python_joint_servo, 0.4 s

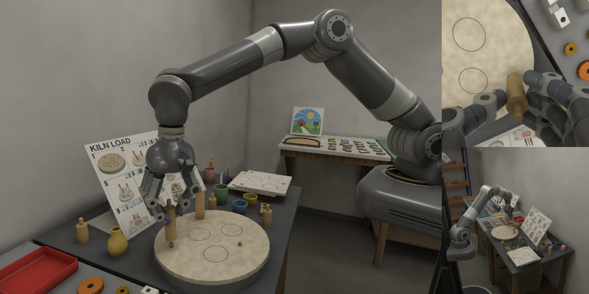R joints -41 43 17 74 -33 73 -33, 471 531 146, 1 4 -100, 30 95 4, 23, tips 0 -23 175, 30 18 177, 0 23 178, -30 18 177. Torso joints 767. Base. Camera 16 852 441, 65 -72 -24, -74 -68 2
arm.servo_j([-0.723, 0.758, 0.299, 1.293, -0.571, 1.273, -0.581])
arm.gripper.move(0.023)
arm.move_thumb(0.000, -0.023, 0.175)
arm.move_index(0.030, 0.018, 0.177)
arm.move_middle(0.000, 0.023, 0.178)
arm.move_ring(-0.030, 0.018, 0.177)
torso.move(0.767)
base.move(0.000, 0.000, 0.000)

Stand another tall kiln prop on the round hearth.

arm.servo_j([-0.720, 0.762, 0.301, 1.304, -0.564, 1.251, -0.574])
arm.gripper.move(0.008)
arm.move_thumb(0.000, -0.019, 0.173)
arm.move_middle(0.000, 0.016, 0.176)
arm.move_ring(-0.030, 0.019, 0.177)
